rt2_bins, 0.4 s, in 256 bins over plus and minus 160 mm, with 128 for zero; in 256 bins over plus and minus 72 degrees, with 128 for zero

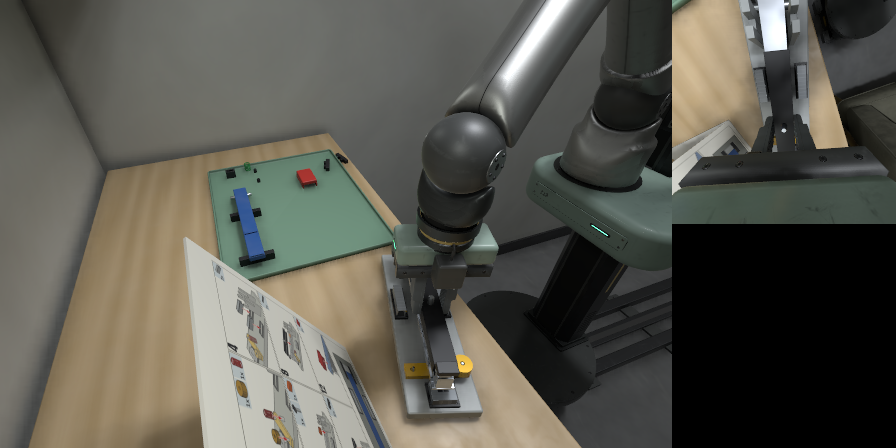R 577 191 78, 0 0 -100, -94 35 0, 26. Camera 801 447 469, -26 -74 -62, -94 35 -2

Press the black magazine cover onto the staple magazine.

0 128 128 121 128 128 128 214
